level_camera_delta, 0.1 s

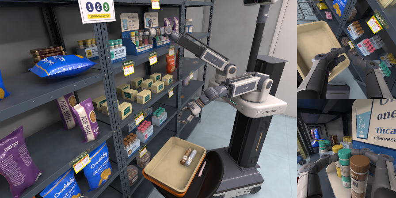R -98 114 1233, -92 -1 -39, -39 2 92, 23, tips 0 -23 131, 12 17 129, -12 17 129. L 176 606 900, -70 72 4, -30 -34 89, 4, tips 0 11 146, 12 -9 147, -12 -10 147. Camera 1657, -2 45 89, 100 4 0

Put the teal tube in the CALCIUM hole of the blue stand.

R500500500500500500485t500503498i500498499m500498499 L500500500500500500501t500500500i500499500m500500500
